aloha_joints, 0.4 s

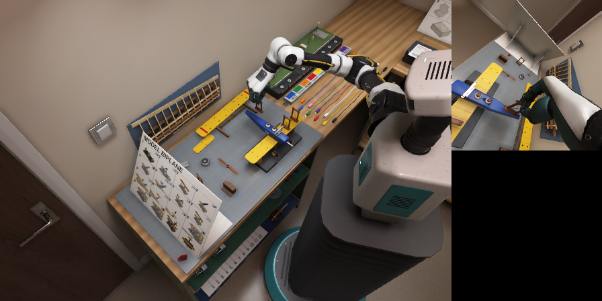R joints 12 66 114 88 -76 -32, 432 -370 1098, 7 -5 -100, 58 82 0, 1, tips 15 37 124, 23 53 126, 7 53 125, -10 42 56, -22 42 51. Torso joints 449. Base. Camera 300 541 2071, 17 -54 -82, -97 -24 -4
[0.202, 1.150, 1.987, 1.528, -1.334, -0.565, 0.01, 0.015, 0.037, 0.124, 0.023, 0.053, 0.126, 0.007, 0.053, 0.125, -0.010, 0.042, 0.056, -0.022, 0.042, 0.051, 0.449, 0.000, 0.000, 0.000]

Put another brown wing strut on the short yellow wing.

[0.183, 0.848, 2.214, 1.286, -1.471, -0.439, 0.00, 0.017, 0.049, 0.120, 0.022, 0.046, 0.123, 0.006, 0.048, 0.122, -0.011, 0.042, 0.057, -0.022, 0.042, 0.051, 0.449, 0.000, 0.000, -0.001]
